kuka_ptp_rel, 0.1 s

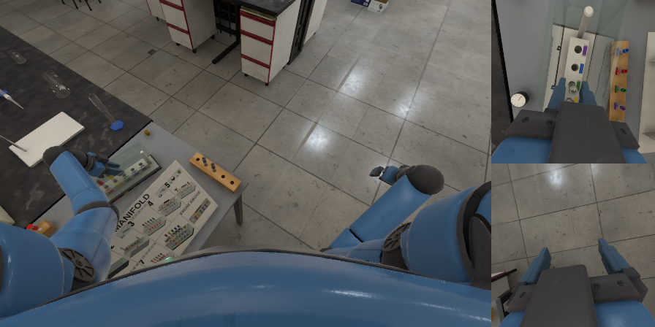R joints 52 -1 125 6 -96 -11, 357 -529 225, 37 -30 -88, -63 -78 0, 94. L joints 43 33 56 23 -90 -94, 529 522 105, 24 -30 -92, -77 -64 1, 30. Torso joints 827. Base. Camera 96 -4 885, 48 -3 -88, -6 -100 0

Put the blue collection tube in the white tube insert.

L: PTP_REL {A1 -0.08, A2 -0.43, A3 3.51, A4 0.08, A5 -2.80, A6 1.27}
